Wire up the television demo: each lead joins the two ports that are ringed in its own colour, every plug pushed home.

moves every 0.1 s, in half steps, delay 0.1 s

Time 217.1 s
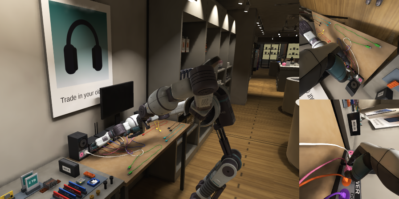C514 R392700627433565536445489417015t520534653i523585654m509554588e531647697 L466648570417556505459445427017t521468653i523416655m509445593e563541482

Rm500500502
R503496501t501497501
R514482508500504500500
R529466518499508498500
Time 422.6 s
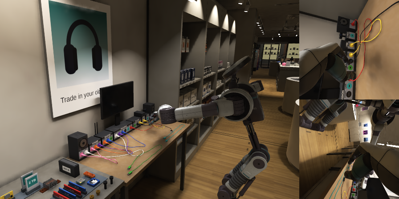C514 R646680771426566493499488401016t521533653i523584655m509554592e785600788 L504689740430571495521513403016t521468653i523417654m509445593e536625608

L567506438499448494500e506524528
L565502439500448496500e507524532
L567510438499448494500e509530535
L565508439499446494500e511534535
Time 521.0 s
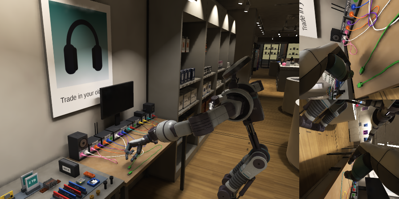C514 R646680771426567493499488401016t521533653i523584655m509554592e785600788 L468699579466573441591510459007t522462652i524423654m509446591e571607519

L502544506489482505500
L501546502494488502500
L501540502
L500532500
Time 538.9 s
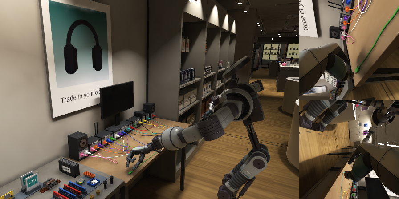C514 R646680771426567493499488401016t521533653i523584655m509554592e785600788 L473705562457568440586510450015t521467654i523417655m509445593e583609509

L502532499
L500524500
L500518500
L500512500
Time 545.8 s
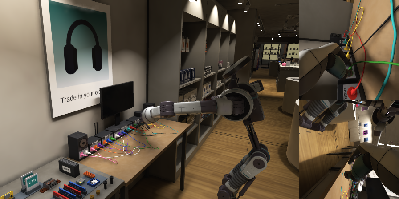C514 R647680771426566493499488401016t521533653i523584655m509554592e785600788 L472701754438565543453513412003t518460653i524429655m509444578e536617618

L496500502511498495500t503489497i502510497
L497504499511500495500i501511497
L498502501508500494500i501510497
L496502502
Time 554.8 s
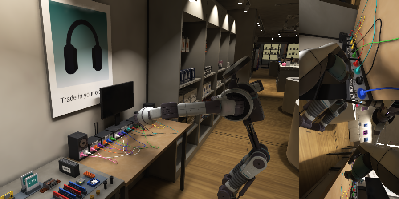C514 R646680771426566492499488401016t521533653i523584655m509554592e785600788 L461687714439565546454518413016t521467653i523417655m509445593e536608583

L471480382496500500500
L470478385496502502500
L470482385
L468480385496500500500e523476442
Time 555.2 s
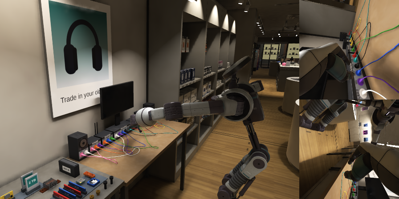C514 R646680771426566492499488401016t521533653i523584655m509554592e785600788 L455682686439565545453516413016t521467653i523417655m509445593e542603562

L469484383496500500500e523476447
L470480385496502502500
L470486385
L470484395496500502500
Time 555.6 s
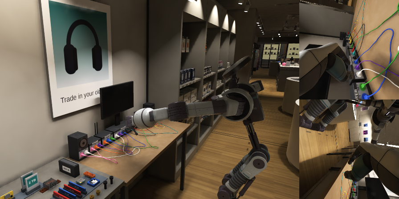C514 R646681771426566492499488401016t521533653i523584655m509554592e785600788 L450679664439566544452514413016t521467653i523417655m509445593e546600553

L475488408
L480490428497500499500
L485492445497500499500
L490496467
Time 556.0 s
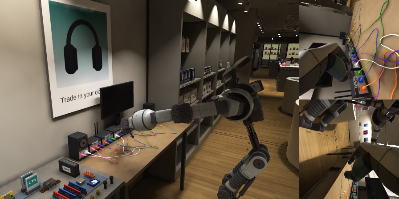C514 R646680771426566493499488401016t521533653i523584655m509554592e785600788 L445676644439566543452512413016t521467653i523417655m509445593e551600545

hold
hold
hold
hold
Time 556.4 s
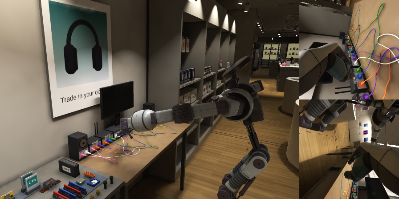C514 R646680771426566493499488401016t521533653i523584655m509554592e785600788 L444675640439567542452512413016t521467653i523417655m509445593e551600544

hold
hold
hold
hold
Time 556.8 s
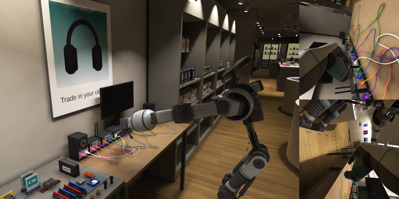C514 R646680771426566493499488401016t521533653i523584655m509554592e785600788 L444675640439567542452511413016t521467653i523417655m509445593e551599544

hold
hold
hold
hold
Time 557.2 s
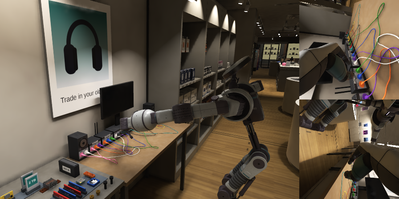C514 R646680771426566493499488401016t521533653i523584655m509554592e785600788 L444675640439567542452511413016t521467653i523417655m509445593e551599544

done
